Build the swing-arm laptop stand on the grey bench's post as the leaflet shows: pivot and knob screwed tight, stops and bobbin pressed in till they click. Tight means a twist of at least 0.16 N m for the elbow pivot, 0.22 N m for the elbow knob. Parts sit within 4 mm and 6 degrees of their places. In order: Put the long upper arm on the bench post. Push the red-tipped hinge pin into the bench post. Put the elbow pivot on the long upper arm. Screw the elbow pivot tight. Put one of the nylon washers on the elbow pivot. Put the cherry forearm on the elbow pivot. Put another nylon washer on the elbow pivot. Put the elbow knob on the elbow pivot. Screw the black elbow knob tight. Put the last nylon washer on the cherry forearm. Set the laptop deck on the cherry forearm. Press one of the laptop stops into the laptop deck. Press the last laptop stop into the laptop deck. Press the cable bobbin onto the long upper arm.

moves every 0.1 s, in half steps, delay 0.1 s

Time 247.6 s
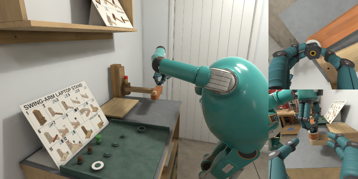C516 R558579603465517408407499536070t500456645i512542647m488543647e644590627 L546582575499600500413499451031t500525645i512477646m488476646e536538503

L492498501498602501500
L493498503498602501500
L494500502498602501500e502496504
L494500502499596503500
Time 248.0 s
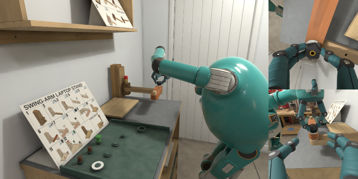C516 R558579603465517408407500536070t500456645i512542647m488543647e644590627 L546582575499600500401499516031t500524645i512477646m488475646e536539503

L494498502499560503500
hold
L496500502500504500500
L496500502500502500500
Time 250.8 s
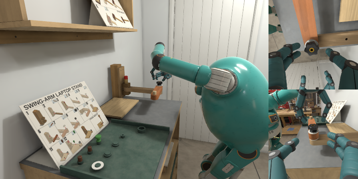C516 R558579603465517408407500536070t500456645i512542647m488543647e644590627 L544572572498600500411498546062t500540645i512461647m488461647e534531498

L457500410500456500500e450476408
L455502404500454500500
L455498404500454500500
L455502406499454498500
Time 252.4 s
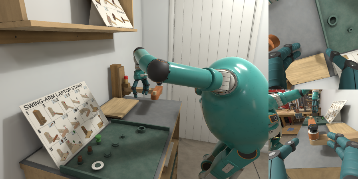C516 R557579603465517408407500536070t500456645i512542647m488543647e644590627 L506579492499600500436499423062t500540645i512461647m488461647e524531421

L452526409500454500500e531502442
L452530409500454500500e528508448
L453528411500454500500e528510452
L452528409500454500500e527508459
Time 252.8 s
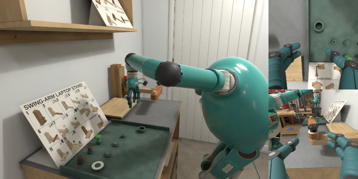C516 R557580603465517408407500536070t500456645i512542647m488543647e644590627 L495585472500600500467500406062t500540645i512461647m488461647e531532408

L452528409500456500500e525502466
L453528411500456500500
L452528409498454501500
L452528409498454501500
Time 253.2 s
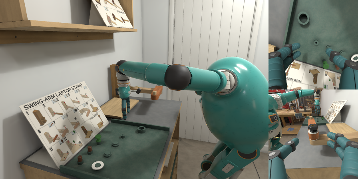C516 R557579603465517408407500536070t500456645i512542647m488543647e644590627 L485591451501600500501500400062t500540645i512461647m488461647e537533399

L452528409501454502500
L453528411501454502500
L453528411500454500500
L453528411498454501500
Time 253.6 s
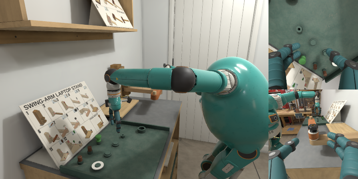C516 R558579603465517408407500536070t500456645i512542647m488543647e644590627 L474598429500600500540500408062t500540645i512461647m488461647e539535396

L451528412498454501500
L453528411500454500500
L456528418500458500500e479520522
L462524427499462503500e475520523
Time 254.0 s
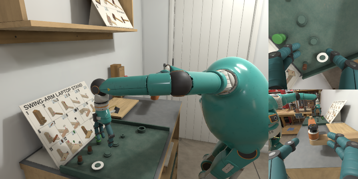C516 R557579603465517408407500536070t500456645i512542647m488543647e644590627 L463604409501600501569500428062t500540645i512461647m488461647e535540400

L473516449499474503500e482514520
L483510468498484501500e488510518
L492502486e492508507
L498504496e498506501
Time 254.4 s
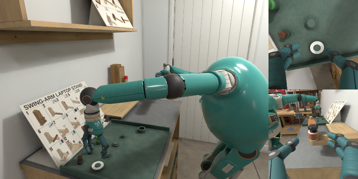C516 R557579603465517408407499536070t500456645i512542647m488543647e644589627 L458607399500600501580501441062t500540645i512461647m488461647e532542403

hold
hold
L501508493t500497500i500503500m500503500
L506522487t500496500
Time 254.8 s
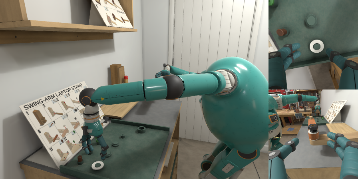C516 R557579603465517408407500536070t500456645i512542647m488543647e644590627 L458607399500600500581500441062t500540645i512461647m488461647e532543403

L508536482t500498500i500503500m500503500
L507544484t500497500i500502500m500503500
L503540492t500501500m500501500
L501530497t500501500
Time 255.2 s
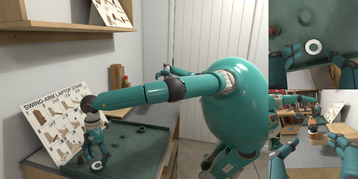C516 R557579603465517408407500536070t500456645i512542647m488543647e644590627 L460615395500600500581500441055t500536645i512464647m488464647e532546402

L500516500t500501500
hold
hold
Lt500496500i500504500m500504500
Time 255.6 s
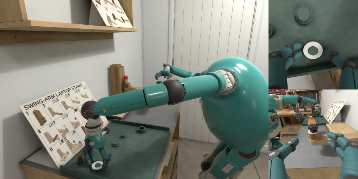C516 R558579603465517408407500536070t500456645i512542647m488543647e644590627 L459618395500600500581500441056t500537645i512464647m488464647e532547402

Lt500495500i500505500m500505500
Lt500495500i500505500m500505500
Lt500495500i500505500m500505500
Lt500495500i500505500m500505500
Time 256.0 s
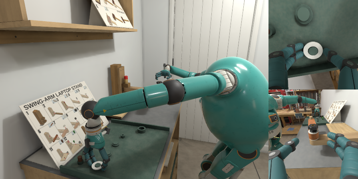C516 R557579603465517408407500536070t500456645i512542647m488543647e644590627 L459618395500600500581500441047t500532646i512468647m488468647e532547402

Lt500499500i500501500m500501500
Lt500496499i500503499m500504499
Lt500492498i500506499m500506499
Lt500491498m500507499
Lt500491498i500507499m500507499
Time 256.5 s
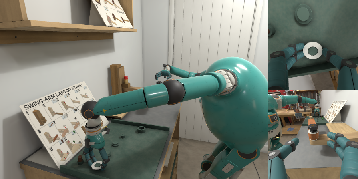C516 R557579603465517408407500536070t500456645i512542647m488543647e644590627 L460618395500600500581500441041t500529645i512471646m488471646e532547402

hold
hold
L500488500
L501474502
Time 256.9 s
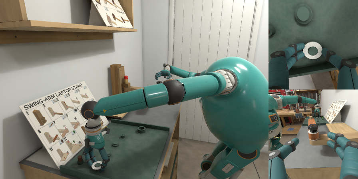C516 R557579603465517408407500536070t500456645i512542647m488543647e644590627 L459617395500600500581500441040t500529645i512472646m488472647e532547402

L507462512500498500500
L514458529500496500500
L526460554500494500500
L539466575500490500500
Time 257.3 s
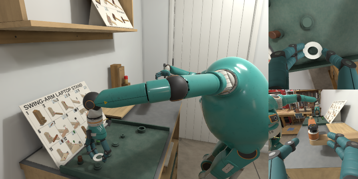C516 R557579603465517408407500536070t500456645i512542647m488543647e644590627 L463609402500600500582500443040t500529645i512472646m488472647e536541398

L543468586500490500500
L547468589500490500500
L548468591502490499500
L546466592502490499500
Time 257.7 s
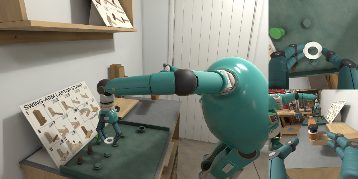C516 R557579603465517408407500536070t500456645i512542647m488543647e644590627 L471603419499600500586500449040t500529645i512472646m488472647e540536395

L546466592502490499500
L546468592500490500500e499486507
L547468589500490500500e492488512
L546466592502488499500e487494516
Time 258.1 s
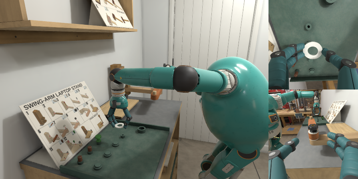C516 R557579603465517408407500536070t500456645i512542647m488543647e644590627 L483595442499600500590501456040t500529645i512472646m488472647e541533396

L546468592502488499500e481494523
L546470592502490499500
L548468591502490499500
L550472592500490500500
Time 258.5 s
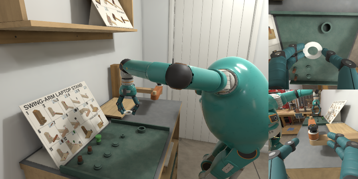C516 R557579603465517408407500536070t500456645i512542647m488543647e644590627 L493588462499600500593501464040t500529645i512472646m488472647e536532401

L549472590501490502500
L550474592502490499500
L551476589502490499500
L554478590500490500500e469486562
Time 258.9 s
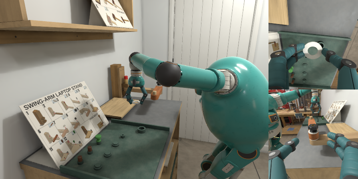C516 R557579603465517408407500536070t500456645i512542647m488543647e644590627 L502583480499600501595501470040t500529645i512472646m488472647e530532409

L558480589500490500500e471486568
L558482589502490499500e473490571
L558486589502488499500
L559488588500488500500
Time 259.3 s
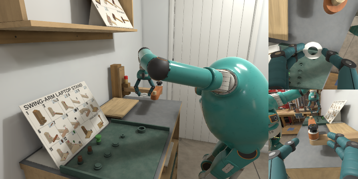C516 R557580603465517408407500536070t500456645i512542647m488543647e644590627 L516578502499600500598501479040t500529645i512472646m488472647e522529429

L559484586501490502500
L557488583503492501500
L547496567502492499500
L532506547502494499500
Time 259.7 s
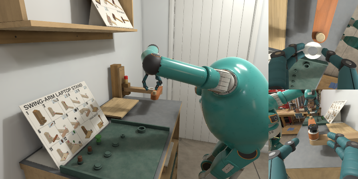C516 R558579603465517408407500536070t500456645i512542647m488543647e644590627 L528576519498600500599502486040t500529645i512472646m488472647e520527447

L517516526
L506522509
hold
L500506500
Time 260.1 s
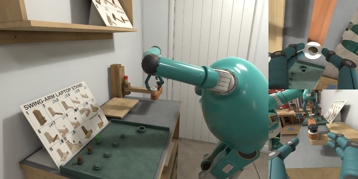C516 R557579603465517408407500536070t500456645i512542647m488543647e644590627 L530579523498600501599502487040t500529645i512472646m488472647e519528450

hold
hold
hold
L501500497
L501502497e502496499
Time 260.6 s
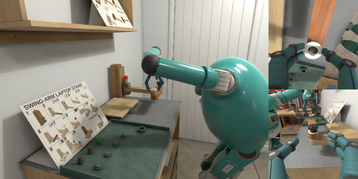C516 R557579603465517408407500536070t500456645i512542647m488543647e644590627 L530580523498600501599502487040t500529645i512472646m488472647e519529450

L504504498e502496499
L506506498499500498500e500498496
hold
L501504497
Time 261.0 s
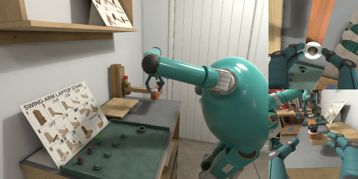C516 R557580603465517408407500536070t500456645i512542647m488543647e644590627 L531581522499600501599501487040t500529645i512472646m488472647e519528449

L502504499
L502506499
L500506500
L500504500
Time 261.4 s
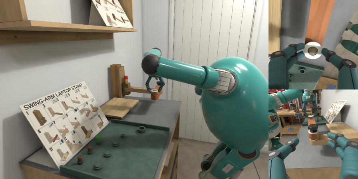C516 R557579603465517408407500536070t500456645i512542647m488543647e644590627 L532582522499600501599501487040t500529645i512472646m488472647e519529449

L500504500
L500506500
L500506500
L500506500
